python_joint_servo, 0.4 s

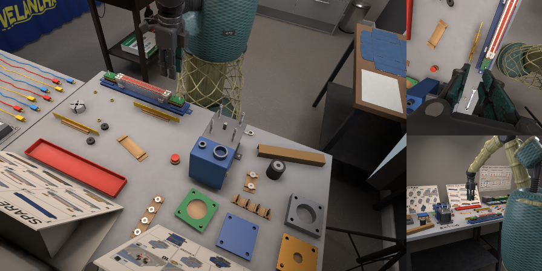R joints 163 -15 -22 119 24 -53 90, 593 -312 221, -1 -1 -100, -85 53 0, 29. Torso joints 551. Base. Camera 1212 -364 668, -60 18 -78, 19 98 8
arm.servo_j([2.850, -0.264, -0.381, 2.074, 0.418, -0.927, 1.563])
arm.gripper.move(0.029)
torso.move(0.551)
base.move(0.000, 0.000, 0.000)

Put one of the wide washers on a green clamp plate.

arm.servo_j([2.785, -0.239, -0.239, 1.855, 0.351, -1.011, 1.762])
torso.move(0.550)
